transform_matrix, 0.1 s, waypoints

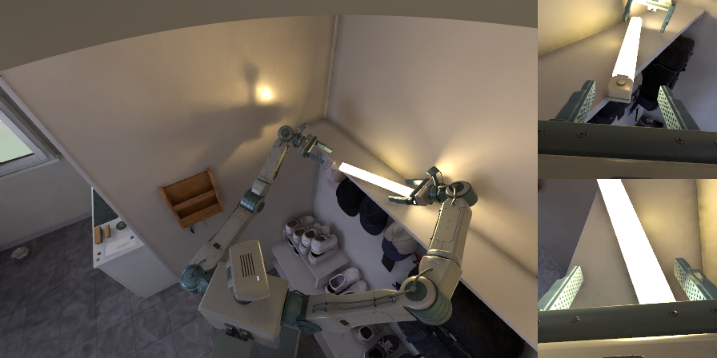R 548 -506 1676, 46 64 -61, 84 -54 7, 110. L 665 -193 1696, -22 -94 -27, -97 22 0, 75. Camera -187 -228 2445, 64 24 -73, 29 -96 -6
right matrix: 0.284 0.839 0.463 0.548 0.547 -0.539 0.641 -0.506 0.787 0.071 -0.612 1.676; gripper: 0.110
left matrix: -0.060 -0.975 -0.215 0.665 -0.265 0.223 -0.938 -0.193 0.962 0.001 -0.272 1.696; gripper: 0.075

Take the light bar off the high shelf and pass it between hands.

right matrix: 0.286 0.837 0.466 0.552 0.546 -0.542 0.639 -0.503 0.787 0.072 -0.612 1.663
left matrix: -0.060 -0.974 -0.221 0.666 -0.251 0.229 -0.941 -0.194 0.966 -0.001 -0.258 1.695
